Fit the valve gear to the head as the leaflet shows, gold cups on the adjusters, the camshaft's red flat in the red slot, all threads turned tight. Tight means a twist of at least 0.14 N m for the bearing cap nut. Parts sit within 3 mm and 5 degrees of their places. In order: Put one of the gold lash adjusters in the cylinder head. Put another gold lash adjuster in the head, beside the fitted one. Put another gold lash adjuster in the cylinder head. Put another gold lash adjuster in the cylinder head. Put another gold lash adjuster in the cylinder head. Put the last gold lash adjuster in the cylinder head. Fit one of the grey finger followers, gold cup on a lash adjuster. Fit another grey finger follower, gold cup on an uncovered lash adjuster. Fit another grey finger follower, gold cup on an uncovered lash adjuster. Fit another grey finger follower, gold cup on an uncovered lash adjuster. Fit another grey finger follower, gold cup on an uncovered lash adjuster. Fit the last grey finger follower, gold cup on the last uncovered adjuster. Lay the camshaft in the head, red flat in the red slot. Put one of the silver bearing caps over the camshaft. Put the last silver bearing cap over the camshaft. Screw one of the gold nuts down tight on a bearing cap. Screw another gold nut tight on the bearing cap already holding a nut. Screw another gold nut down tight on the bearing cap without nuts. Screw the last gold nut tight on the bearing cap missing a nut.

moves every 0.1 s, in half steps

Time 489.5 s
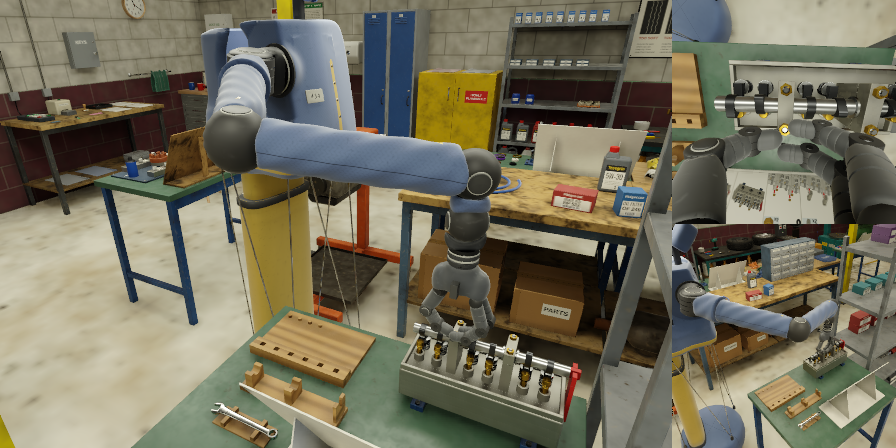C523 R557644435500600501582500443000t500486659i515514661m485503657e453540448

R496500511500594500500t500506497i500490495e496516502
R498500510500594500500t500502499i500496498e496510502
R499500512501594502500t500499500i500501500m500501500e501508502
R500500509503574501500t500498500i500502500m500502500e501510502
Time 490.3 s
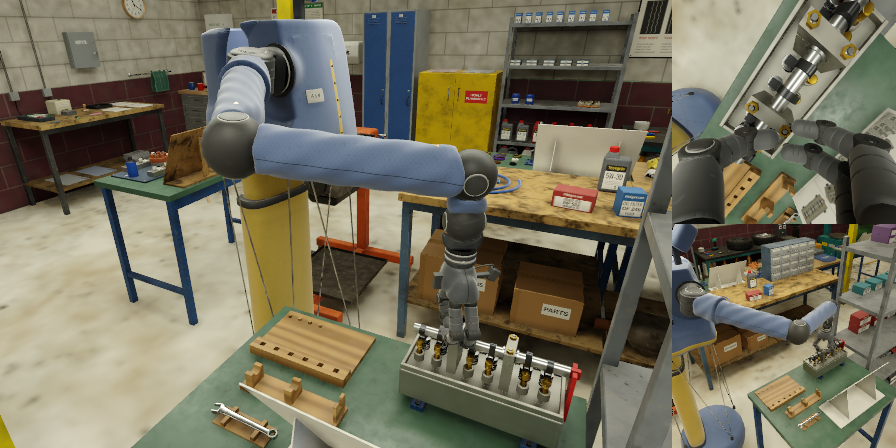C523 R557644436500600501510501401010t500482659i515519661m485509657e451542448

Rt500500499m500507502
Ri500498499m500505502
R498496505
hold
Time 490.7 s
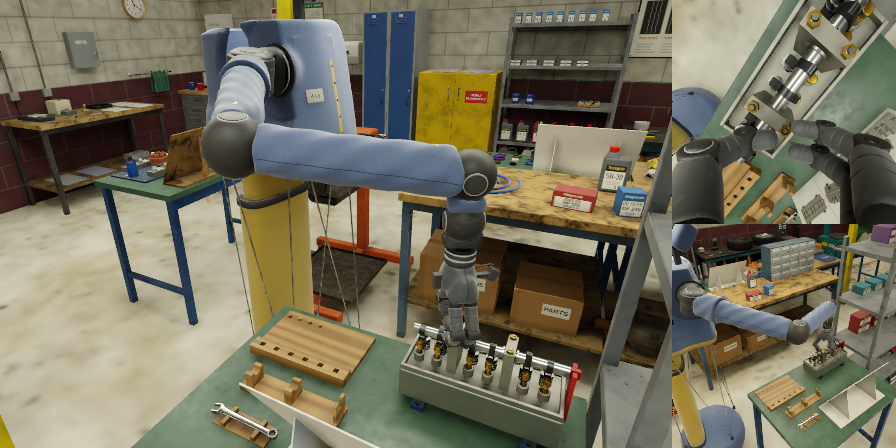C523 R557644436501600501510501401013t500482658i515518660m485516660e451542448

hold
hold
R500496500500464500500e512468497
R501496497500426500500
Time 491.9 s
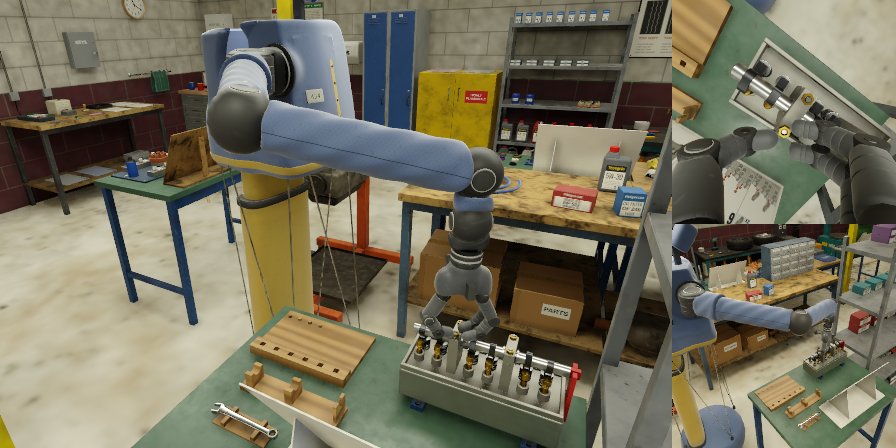C523 R559644435499600501599501516013t500482658i515517660m485517660e456530447

R504498505498404501500e514484502
R505496506499402498500
R505494506500400500500e516482501
R505494506500400500500e517476503
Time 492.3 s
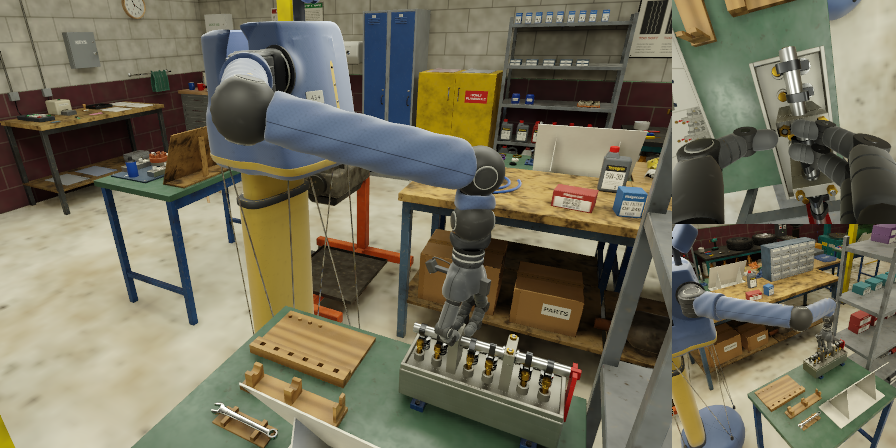C523 R560644435499600500562500579013t500482658i515517660m485517660e458526447

R505496511500400500500
R502498510500400500500
R502496508499398498500
R500496509499398498500e504478500
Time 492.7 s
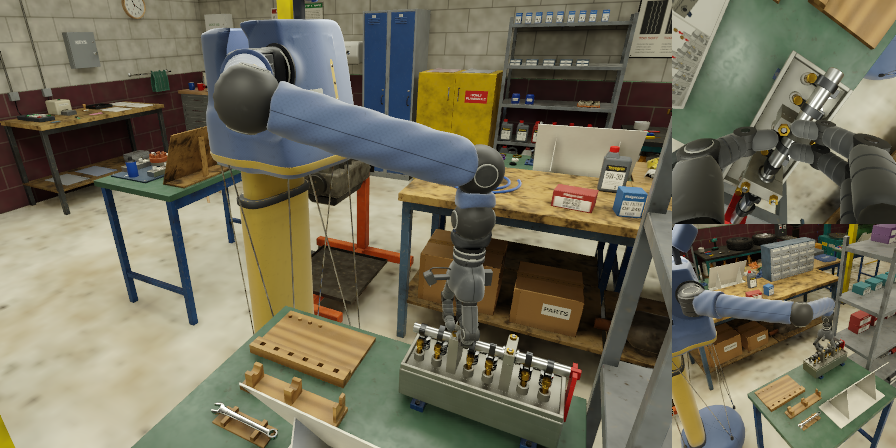C523 R561644437500600500490500600013t500482658i515517660m485517660e460521448

R496496511500400500500e510474502
R497496508500400500500
R497498508500402500500
R496494506500408500500
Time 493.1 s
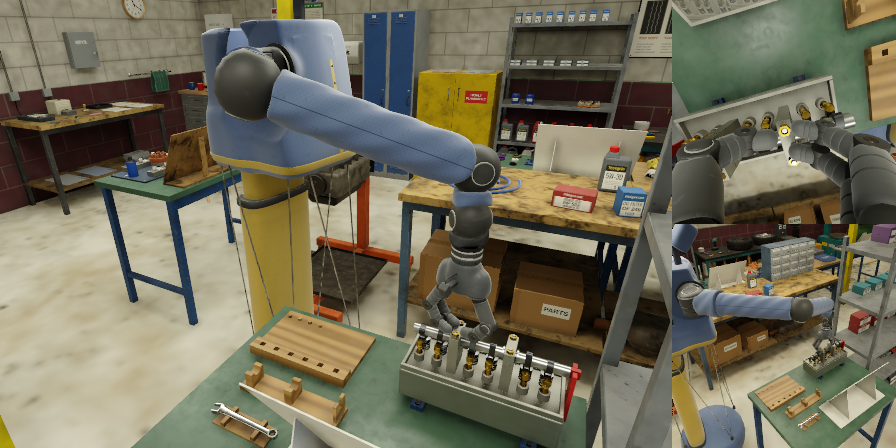C523 R560644438500600500426500567013t500482658i515517660m485517660e461516448

R495496509500414500500
R494498507499412498500
R494496505499406498500
R493496503500404500500
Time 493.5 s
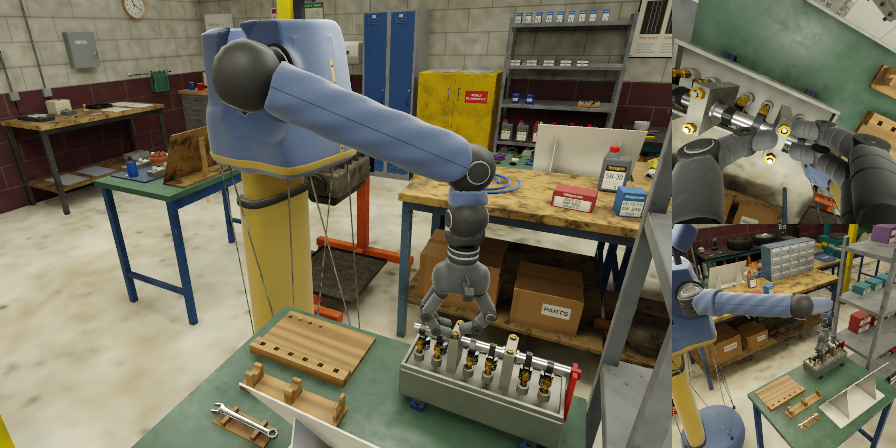C523 R559644438501600500400501504013t500482658i515517660m485517660e460512448

R493496503500404500500
R495496503500404500500t500505500i500495500m500495500
R494496501499404498500
R495496498499410498500t500505500i500495500
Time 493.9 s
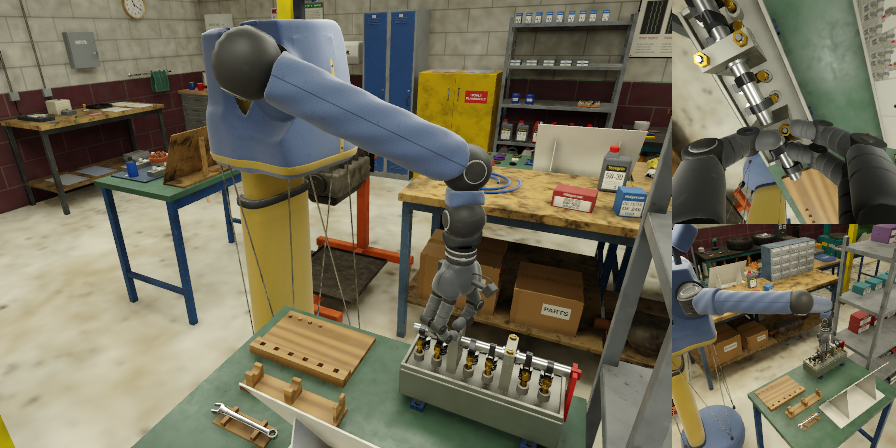C523 R558644438501600501422501437006t500485659i515514661m485513660e461507449

R496496500500444500500t500504500i500500499m500495500e511484504
R499496503500480500500t500499500m500495500
Rm500495500
Rt500501498i500497499m500500499
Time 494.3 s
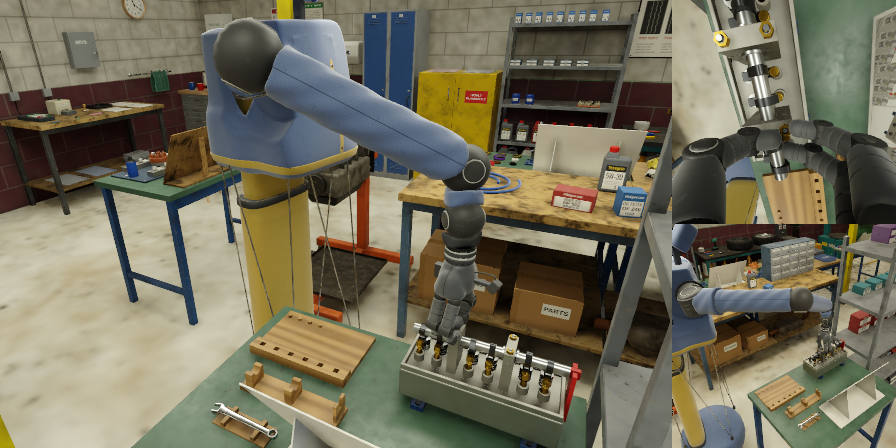C523 R557644438501600501434501425004t500485659i515515660m485508660e462504449

R499498503500508500500t500506497i500494498m500499498
R500498504500542500500t500509495i500492497m500497497
R503496507500580500500i500492497
R505498506501598502500
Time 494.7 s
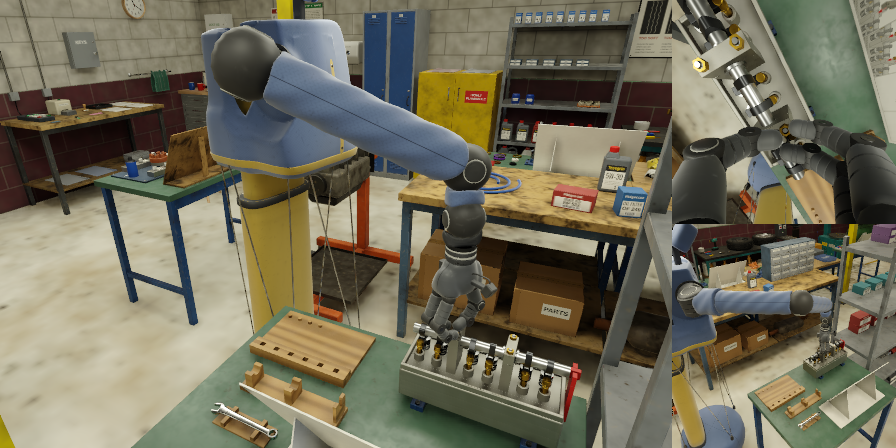C523 R558644438501600501410501457001t500487659i515515660m485506657e460507448

R504498505501602502500t500508495i500491496m500498499e505534497
R504498505500600500500i500490496
R505498502500600500500t500509495
R505498502500600500500e509530500
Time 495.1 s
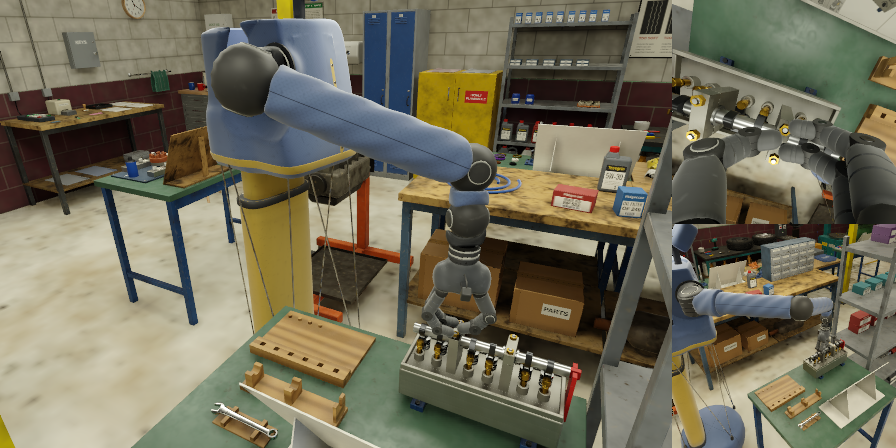C523 R560644438501600500405500531000t500487659i515514661m485504657e460514448

R504498500500600500500
R503500501500602500500
R502500499501602502500
R502500499501600502500e506528499
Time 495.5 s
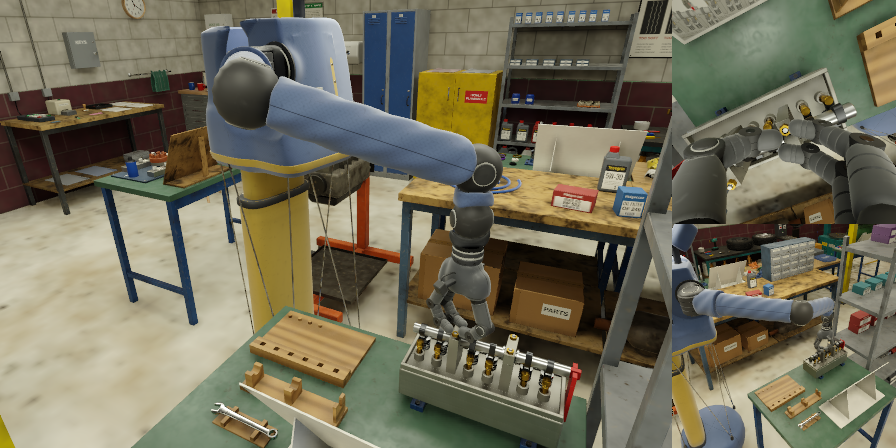C523 R561644437500600500452500588000t500487659i515514661m485504657e460519448

R500500500500600500500
R500498500498600501500
R497500499500600500500e502522499
R497500499500600500500
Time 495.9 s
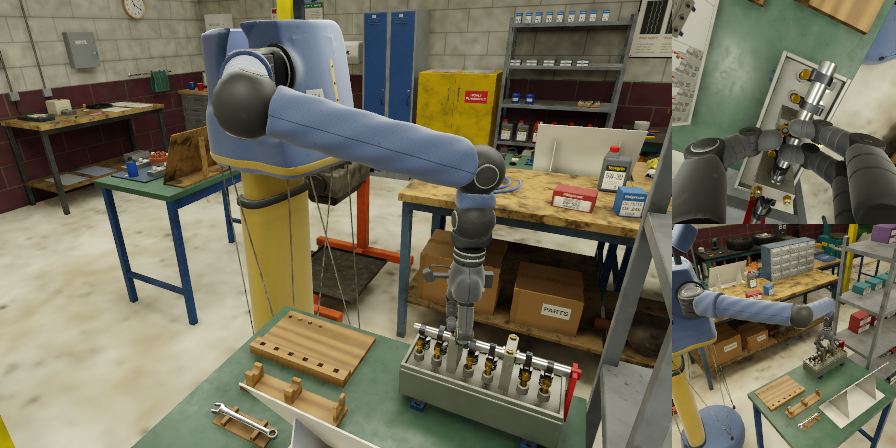C523 R561644436500600500525500597000t500487659i515514661m485504657e459523447

R496500500500600500500
R495500503500600500500
R495500503500600500500
R495500503500598500500e500522500
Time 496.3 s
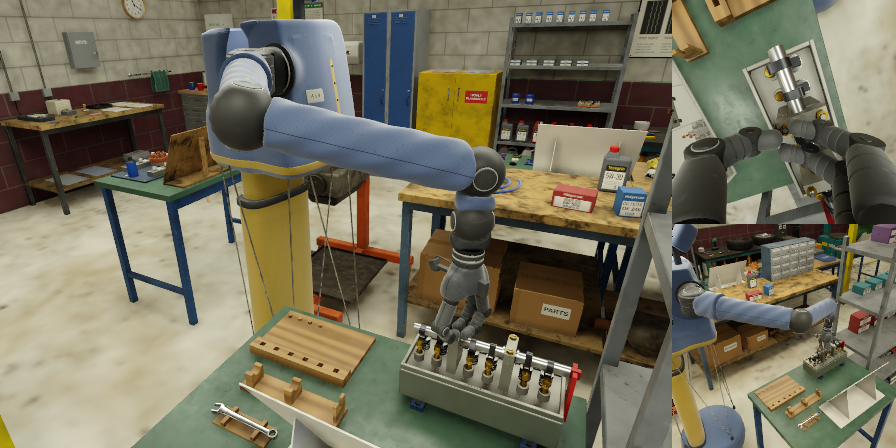C523 R560644434499600501585500553000t500487659i515515661m485504657e457529447

R494500505500596500500
R494500505500594500500
R494500505500596500500
R494500507500596500500e494520501
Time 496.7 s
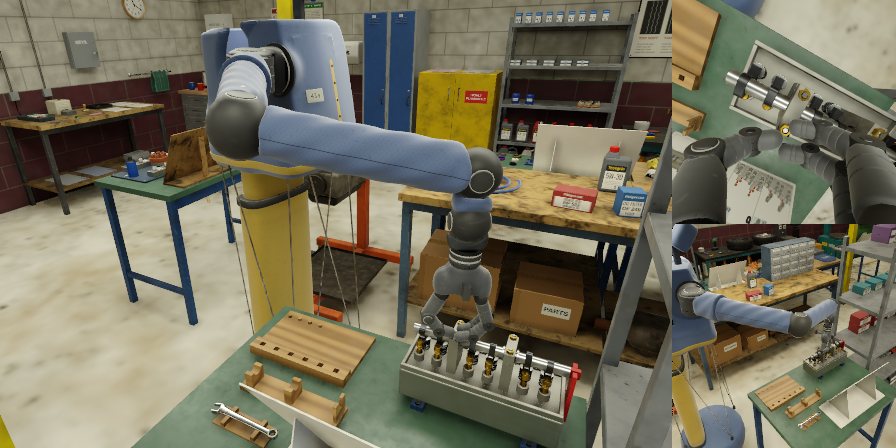C523 R558644434500600501599500483000t500487659i515515661m485504657e455533447

R494500507500596500500e494516501
R495500509500596500500e498522501
R495500509501594502500e501522502
R495500509500594500500t500505497i500493496e498520501
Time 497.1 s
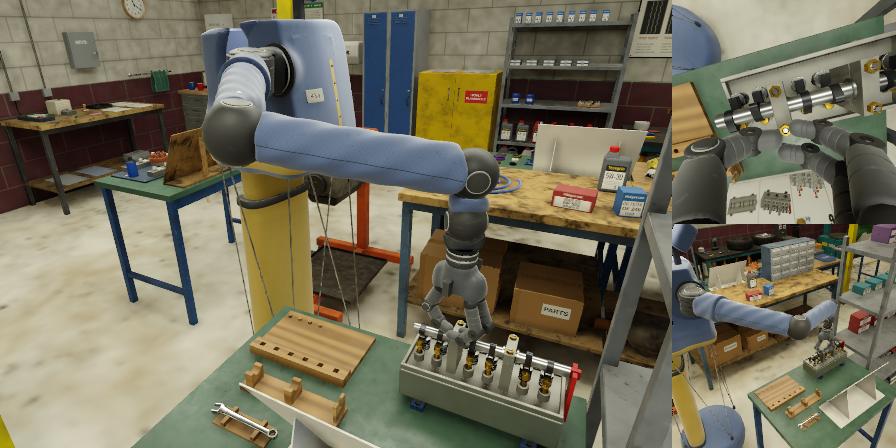C523 R557644435500600501563501423000t500487659i515515661m485504657e453536447

R498500510500596500500t500501499i500498499e496520502
R498500510500592500500t500499500i500501500m500501500e501520502
R499500507500560500500t500497500i500503500m500503500
R500500504500522500500t500496500i500504500m500504500
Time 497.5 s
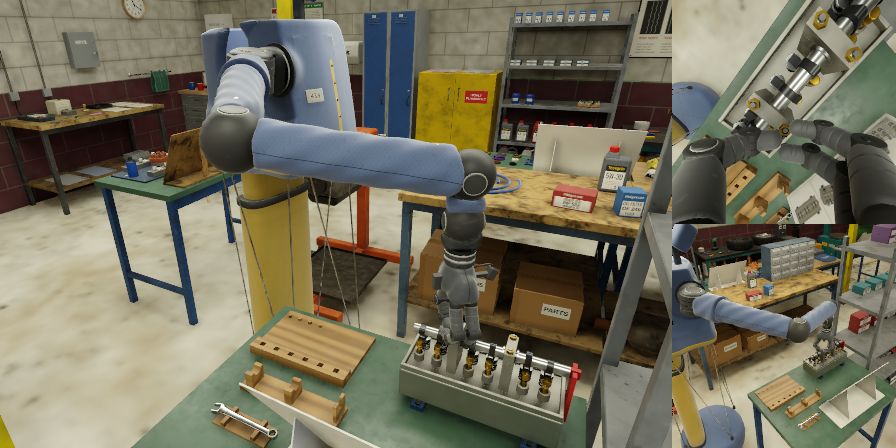C523 R557644436501600501514501401003t500485659i515516661m485506657e451539447

R500496504t500495500i500505500m500507501
Ri500502500m500508502
Ri500499500m500508503
Ri500498499
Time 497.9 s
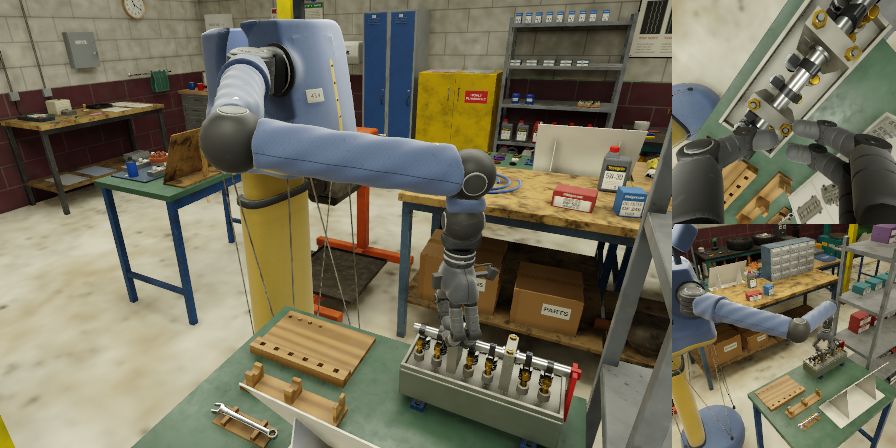C523 R557644436501600501515501401013t500481659i515518661m485514659e451539447

R501496502500482500500
R502496499500444500500m500502501
R504496498498414501500t500501500i500499500
R504498498498404501500e513486500
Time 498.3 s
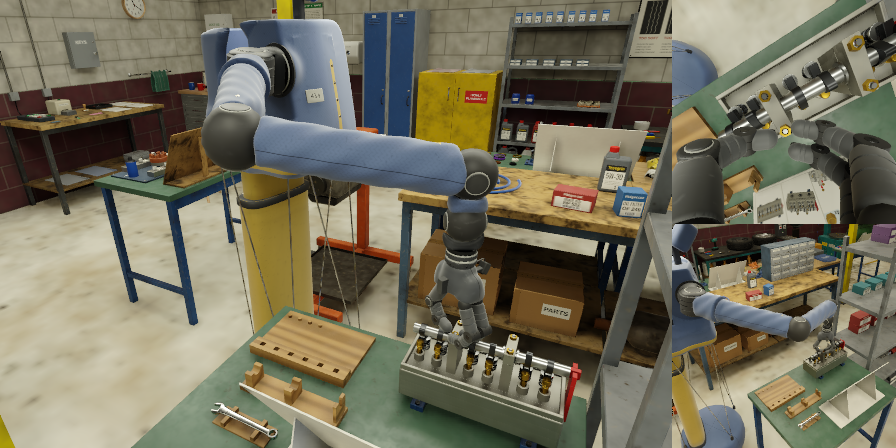C523 R557644436500600501557501418013t500481659i515517660m485516660e452538447

R504498498500404500500
R504494498500404500500
R504496500500402500500e513482500
R505496502500404500500
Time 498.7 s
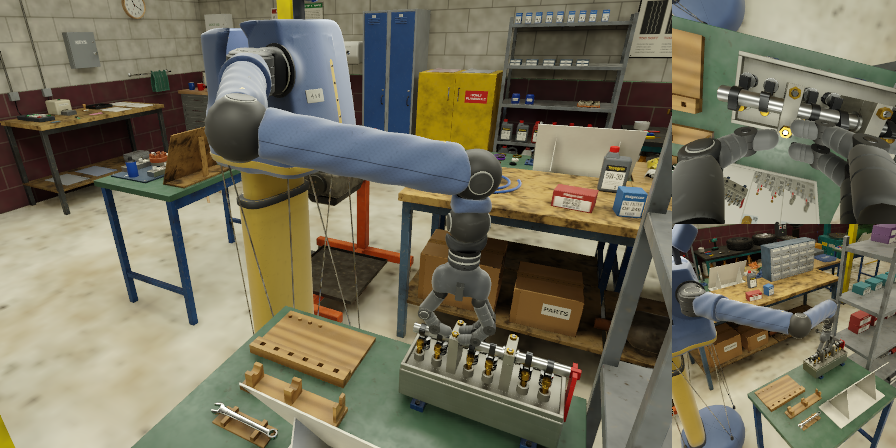C523 R558644435499600501597501477012t500482659i515517660m485516660e454534447

R507494501500404500500
R506496504500404500500
R506498504500404500500e514484502
R507496506500404500500
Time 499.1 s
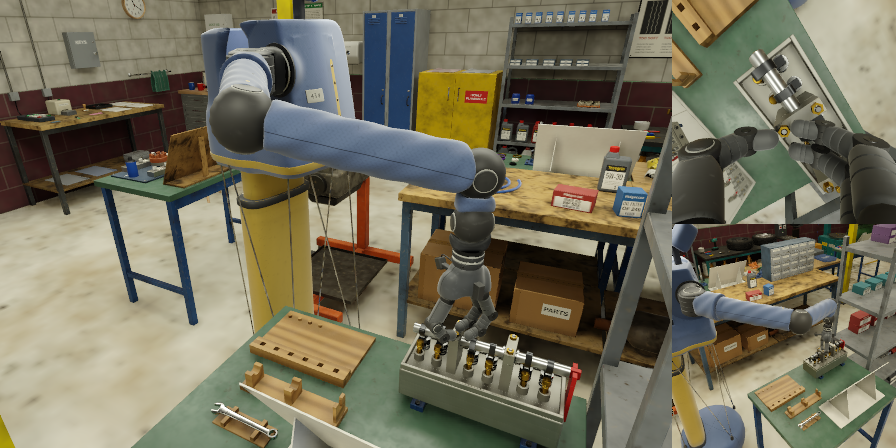C523 R560644435499600501588500547012t500482659i515517660m485516660e457530447

R505496506498404501500
R504496509499402498500e511486499
R504494509499402498500e511478499
R500496509500400500500
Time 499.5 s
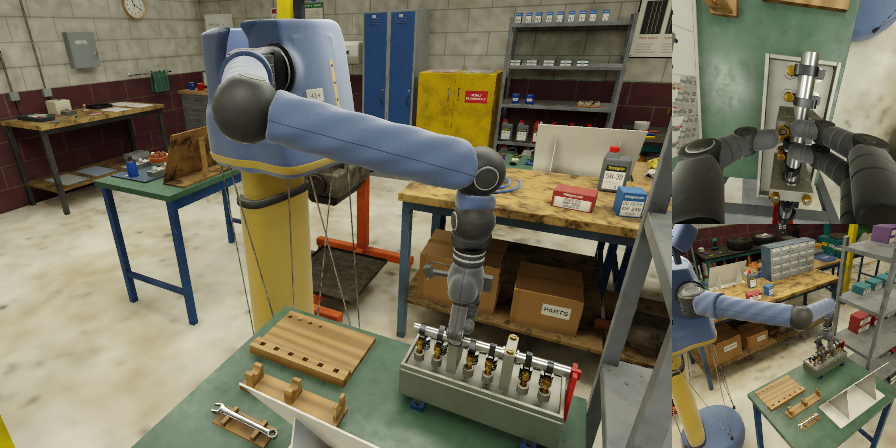C523 R561644436499600500533500594012t500482659i515517660m485516660e459525447

R502496508500400500500
R500498509500400500500
R500496509500400500500e509478500
R498496510500400500500
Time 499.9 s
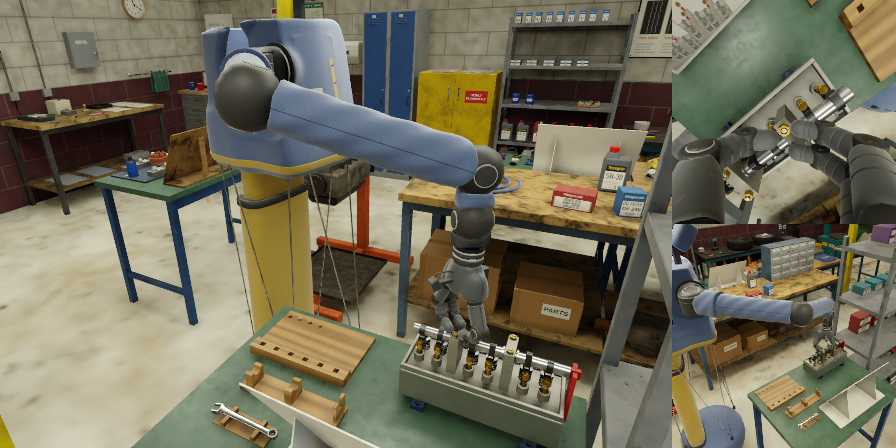C523 R561644437499600500459500591012t500482659i515517660m485516660e460521448

R495496509500400500500
R494496507499398498500
R494496507499398498500e505478502
R494496505500402500500e505474502
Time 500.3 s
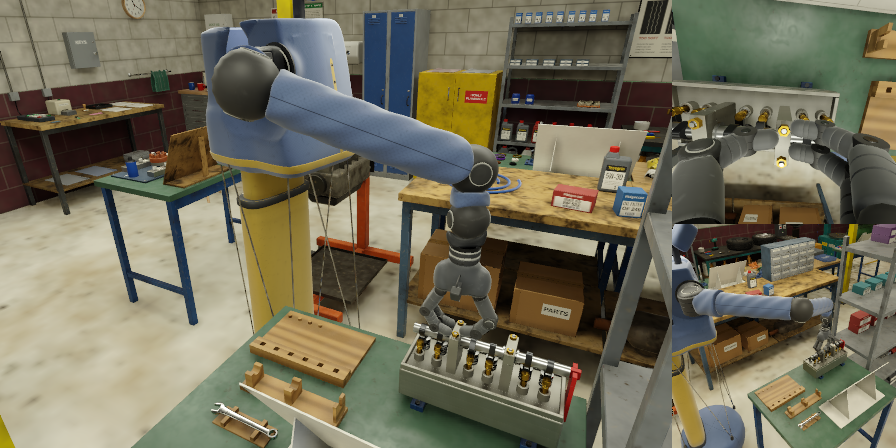C523 R560644438500600500407500537012t500482659i515517660m485516660e460515448

R494496505500404500500e508478503
R494498505500404500500
R495494503500402500500
R492496502500402500500t500505500i500495500m500495500
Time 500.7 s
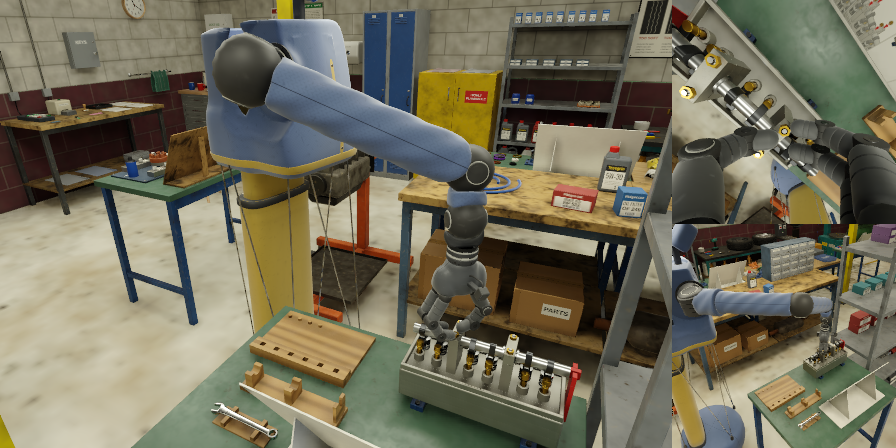C523 R558644438500600500406500466012t500482659i515517660m485516660e461510448

R494496501500404500500e506476504
R496496500500410500500t500505500i500495500m500495500
R498496501500440500500t500499500i500499500m500495500
Rm500495500
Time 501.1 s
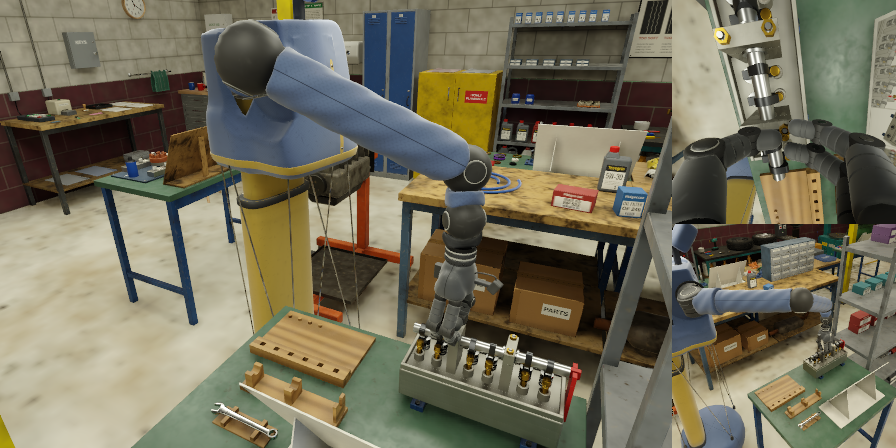C523 R557644438500600501437501422005t500486659i515514661m485510660e462505449

Rt500501499i500498499m500499500
Rt500504498i500496498m500499499
R499496503499504498500
R502496504499536498500t500504498i500495498m500499499
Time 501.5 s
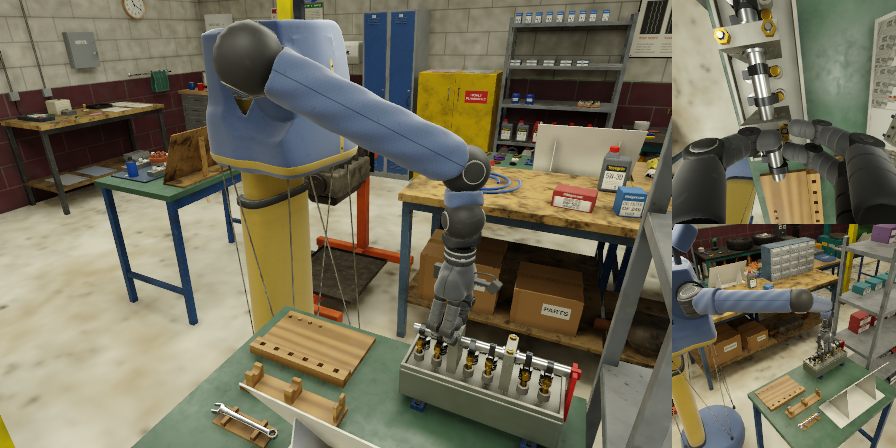C523 R557644438501600501434501425003t500486659i515514661m485509659e461505449

R504496505500574500500m500499499
R505496506501594502500t500505497i500494497e505528497
R505498506500596500500m500498499e501526497
R507498506500596500500t500506497i500493497e501532497
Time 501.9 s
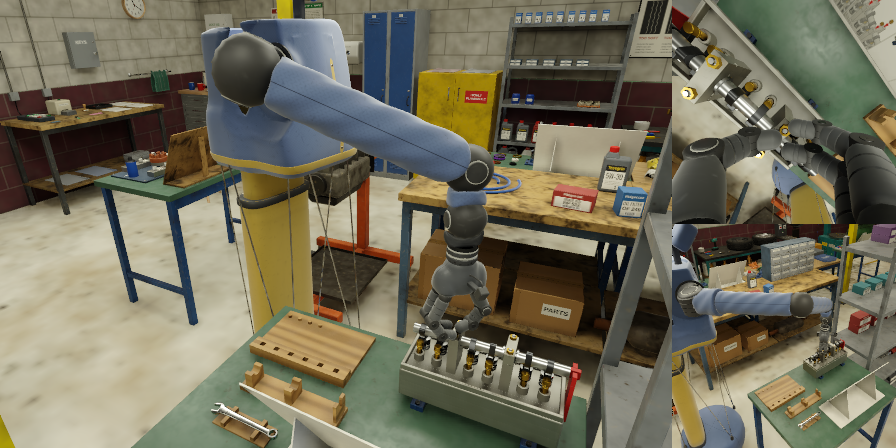C523 R559644438501600500401501484002t500486659i515514661m485508659e460510448

R506498504500598500500i500493496m500498499e504532498
R505498502500598500500t500507496i500492496m500498499
R505498502500598500500i500491496m500498499
R504498500500600500500
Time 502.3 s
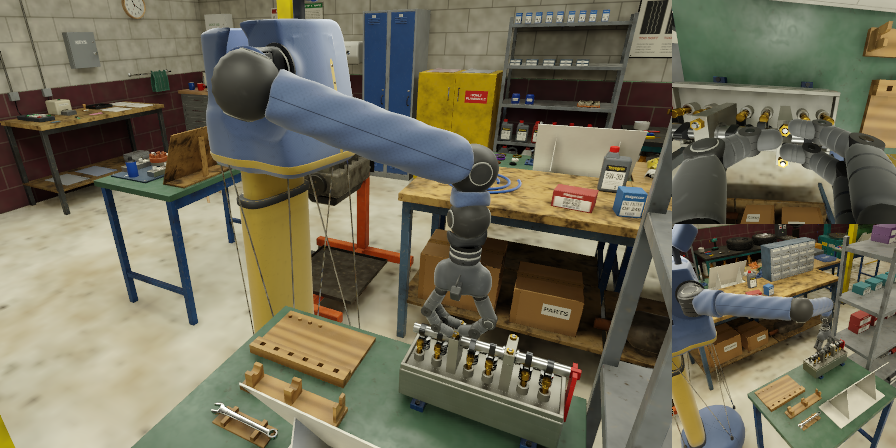C523 R560644438500600500417500555001t500486659i515514661m485506658e460516448

R504498500500600500500t500508495i500490495m500498499
R503498501500600500500
R502498499500602500500t500509494i500489494m500498499e504522500
R502498499500602500500
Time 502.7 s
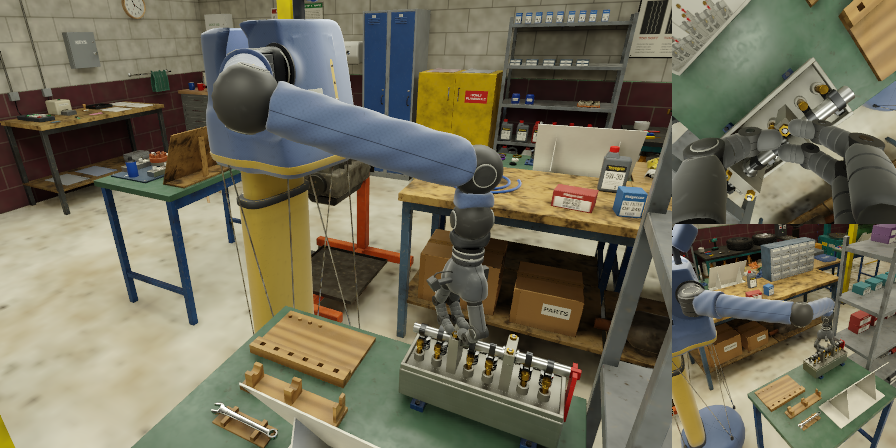C523 R561644437500600500478500598000t500486659i515514661m485504657e459521447

R500498500500600500500
R497498499500600500500
R497498499500600500500e504522500
R496498500500600500500
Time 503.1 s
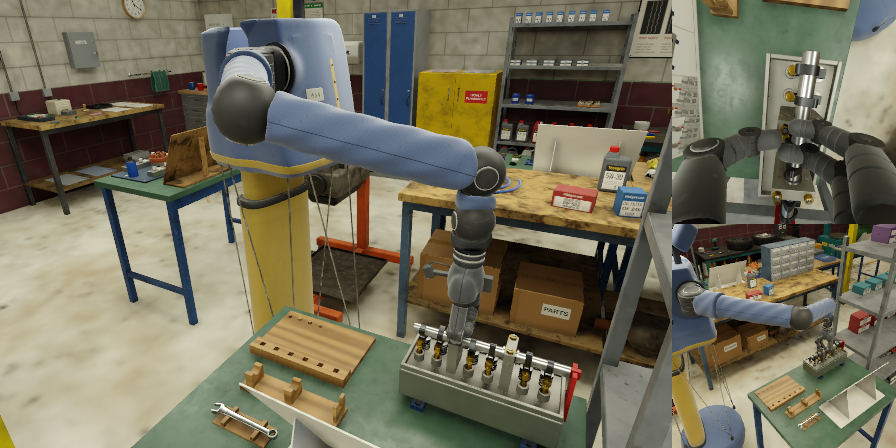C523 R560644435499600500551500586000t500486659i515514661m485503657e459526447

R496498502500598500500
R495498503500596500500
R495498503500596500500e496522500
R495498504500596500500
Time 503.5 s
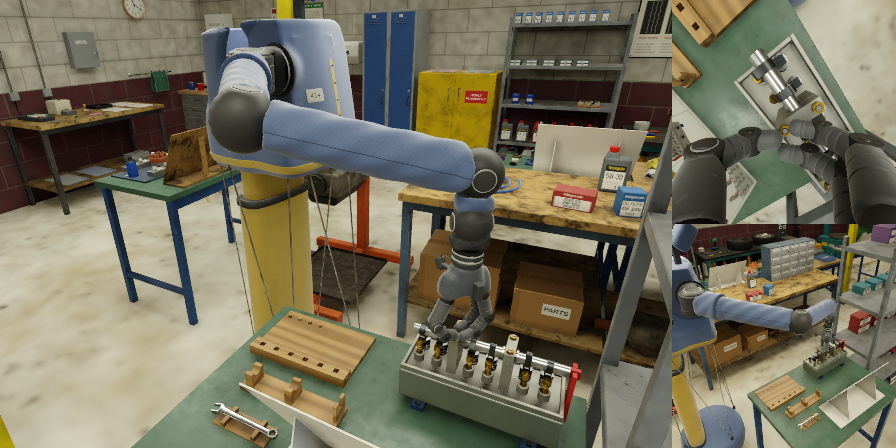C523 R559644434499600501595500530000t500486659i515514661m485503657e457530447

R494498505500596500500
R494498507500596500500e498522501
R494498507500598500500e498518501
R495498509500598500500e492518502
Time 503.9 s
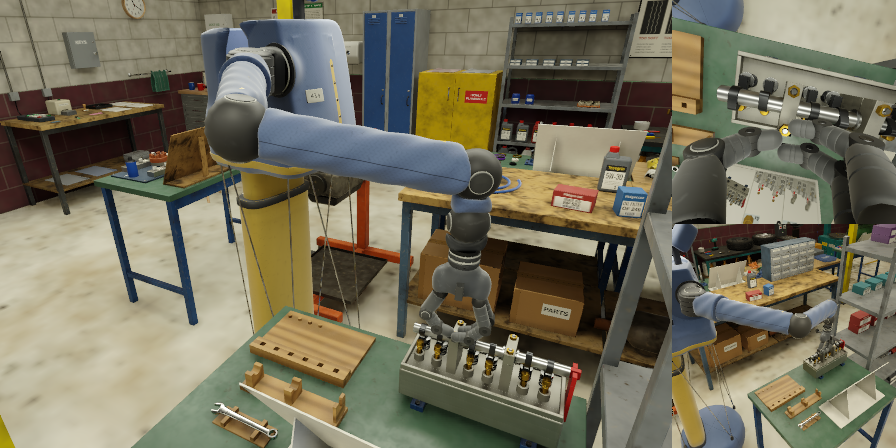C523 R558644435500600501591501458000t500487659i515514661m485503657e454534447

R495498509500596500500e492522502
R495498509500596500500t500508496i500490495e498520501
R496498511500596500500t500504498i500495498
R498498510500596500500t500499500i500500501
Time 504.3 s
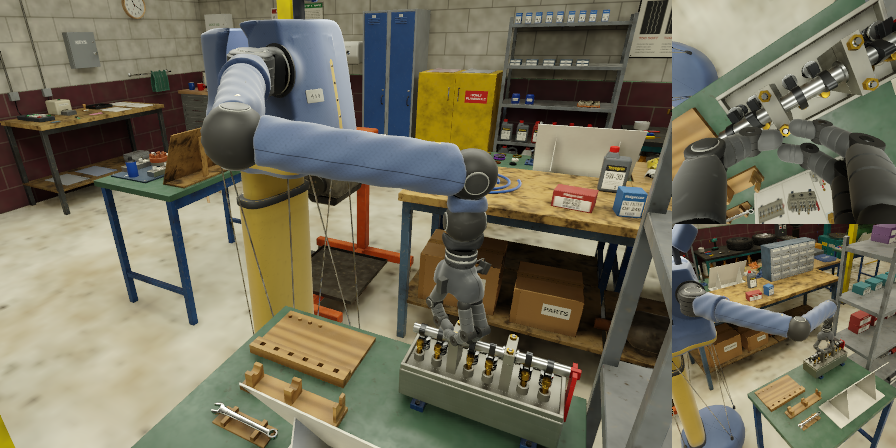C523 R557644436500600501540501408000t500487659i515515662m485503657e452538447

R498500510500578500500t500498500i500502500m500502500
R499500507500540500500t500496500i500503500m500504500
Rt500495500i500505499m500505500
Rm500509502
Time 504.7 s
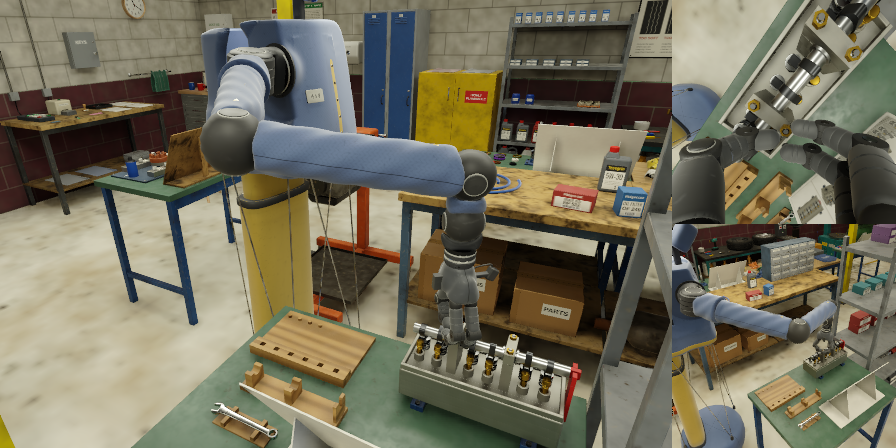C523 R557645436500600501514501401008t500483659i515518661m485507657e451540447

Ri500501499m500509502
R499496503500498500500i500498499m500508502
R500496500500468500500m500505502
R502496499498428501500e511484499
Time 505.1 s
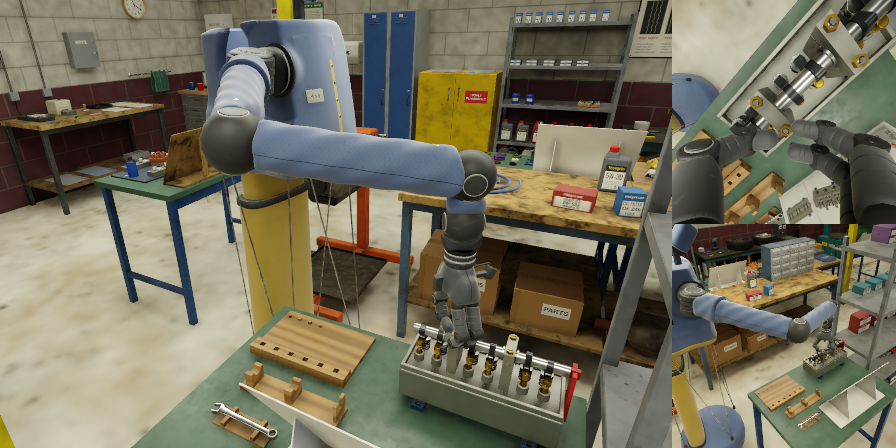C523 R557645436500600501531501405013t500481659i515517660m485516659e451540447

R504494498498408501500
R504494498500404500500
R504496498500404500500
R504496498500404500500e513486500
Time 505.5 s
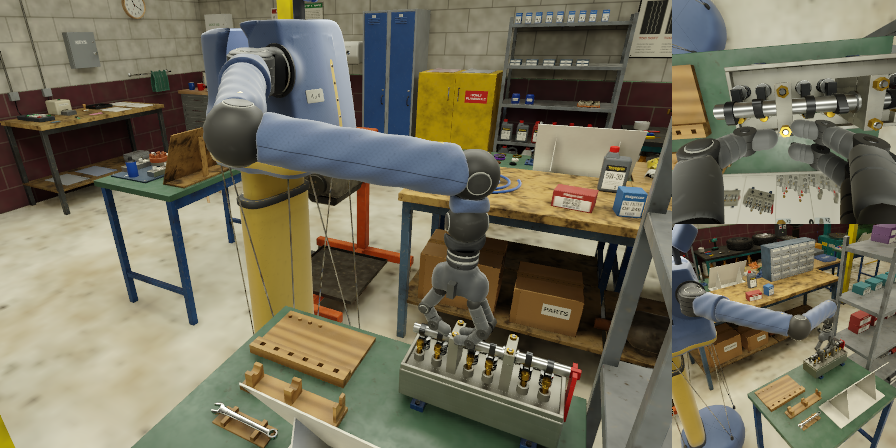C523 R558644435500600501586501450013t500481659i515517660m485516660e453536447

R506496499500402500500
R505496502500404500500
R505496502498404501500e518484501
R506496504498404501500
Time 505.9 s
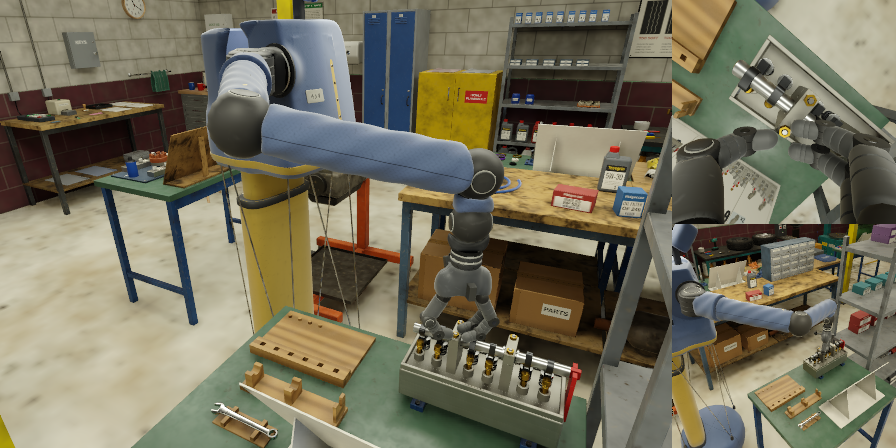C523 R559644435499600500598501520013t500481659i515517660m485516660e456532447

R507496506500404500500
R505496506500404500500e512486501
R503496507500404500500e512482501
R505494506500402500500e516478501
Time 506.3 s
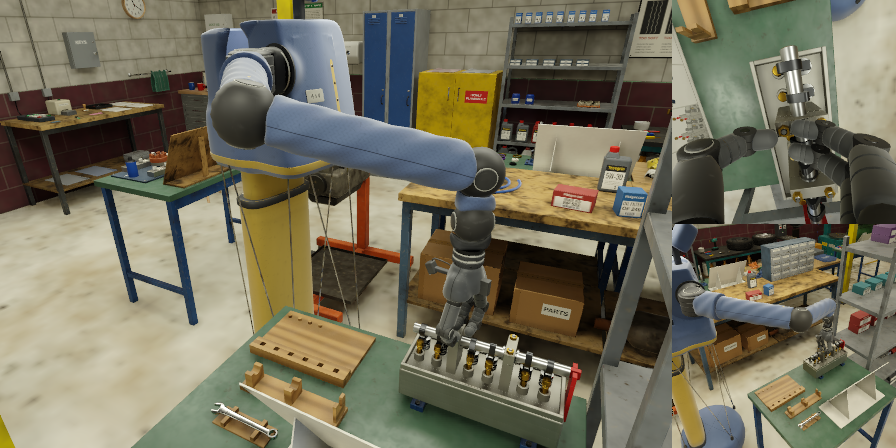C523 R560644435499600500560500580013t500481659i515517660m485516660e458528447

R503496507500400500500
R502498510500400500500
R500498509500400500500
R500494509500400500500e509480500
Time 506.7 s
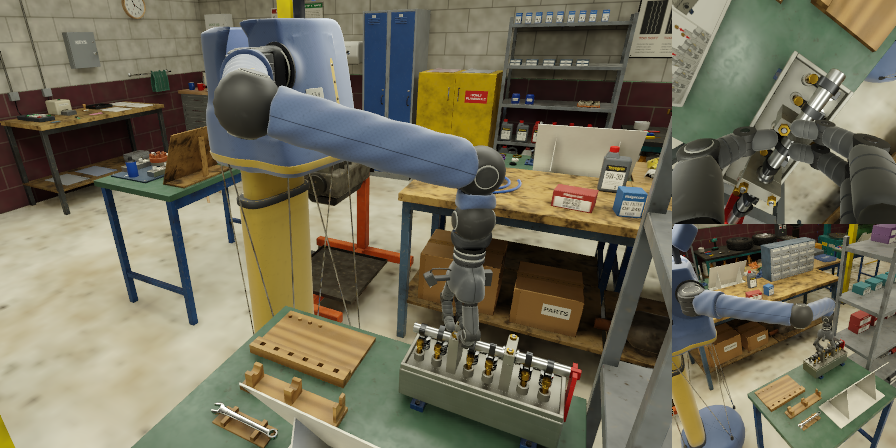C523 R561644437499600500488500599013t500481659i515517660m485516660e459524448

R498496510500400500500e506480499
R498494510500400500500e507480501
R495496509500400500500e502478499
R494496507499398498500e503476501
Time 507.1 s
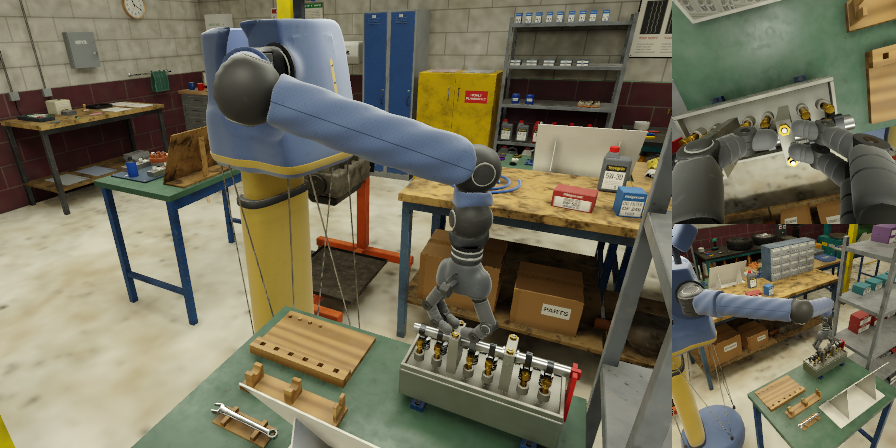C523 R560644438500600500423500564013t500481659i515517660m485516660e460518448

R494498507500398500500
R494496505500402500500
R494498505500404500500
R493496503499404498500
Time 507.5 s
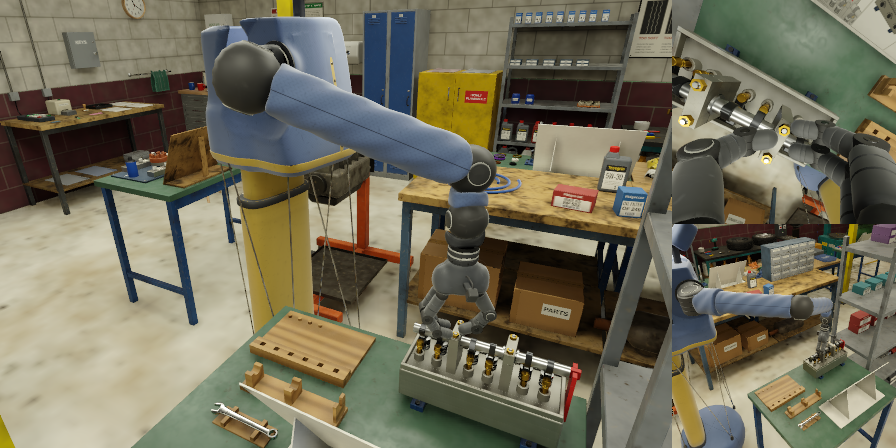C523 R559645438500600500400500495013t500481659i515517660m485516660e460513448

R495496503499404498500t500502500i500499500e506476504
R492496502500404500500t500506500i500495500m500495501
R494494501498402501500
R496494500500418500500t500505500i500495500m500495500
